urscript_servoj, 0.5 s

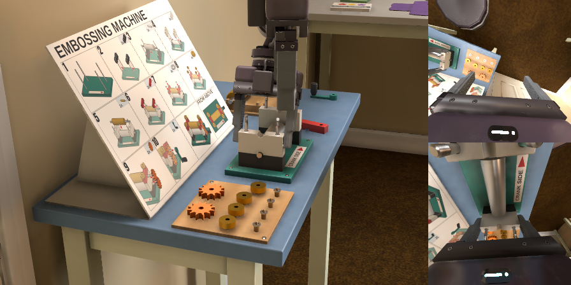R joints 94 -3 -113 82 -45 1 104, 456 173 66, 11 36 -93, -96 29 0, 79. L joints -19 125 13 105 -71 29 120, 433 421 242, 0 0 -100, 0 100 0, 110. Torso joints 727. Base. Camera 470 1179 484, 6 -92 -39, -100 -6 -2
servoj([1.6343, -0.0525, -1.9807, 1.4377, -0.7904, 0.0205, 1.8193]) # right
rq_move(72) # right
servoj([-0.3252, 2.1871, 0.2199, 1.8361, -1.2390, 0.5122, 2.0950]) # left
rq_move(0) # left
set_torso([0.727])
set_base([0.000, 0.000, 0.0000])

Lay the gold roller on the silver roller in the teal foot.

servoj([1.6333, -0.0488, -1.9817, 1.4402, -0.7887, 0.0199, 1.8174]) # right
rq_move(37) # right
